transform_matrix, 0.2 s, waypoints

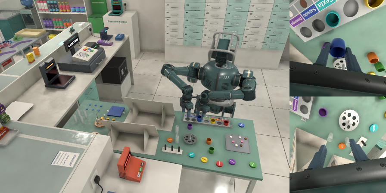R 499 -150 235, 0 0 -100, 68 74 0, 58. L 357 -71 104, 17 -9 -98, 49 87 0, 37. Base. Camera 1739 147 1335, -72 -36 -60, -41 91 -6
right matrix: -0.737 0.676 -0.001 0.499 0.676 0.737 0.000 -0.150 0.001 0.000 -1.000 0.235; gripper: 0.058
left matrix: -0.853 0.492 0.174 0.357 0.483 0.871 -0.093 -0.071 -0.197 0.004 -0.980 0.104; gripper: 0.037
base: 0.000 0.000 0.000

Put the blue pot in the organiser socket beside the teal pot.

right matrix: -0.736 0.676 -0.001 0.499 0.676 0.736 0.001 -0.150 0.001 0.000 -1.000 0.235
left matrix: -0.772 0.619 0.148 0.328 0.605 0.786 -0.128 -0.109 -0.195 -0.009 -0.981 0.100; gripper: 0.031
